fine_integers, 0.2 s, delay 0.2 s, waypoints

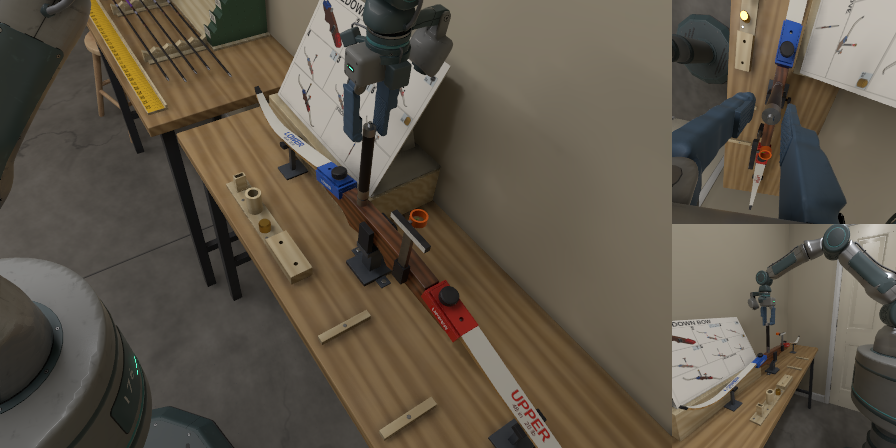R 621 246 330, -1 0 -100, 96 27 -1, 36. Base. Camera 389 -381 843, 17 63 -76, 97 -23 3
62081,24578,33016,-18882,-25025,57,3641,0,0,0

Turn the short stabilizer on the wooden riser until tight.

61048,25611,33039,-4941,-30950,8,3641,56,-44,-6
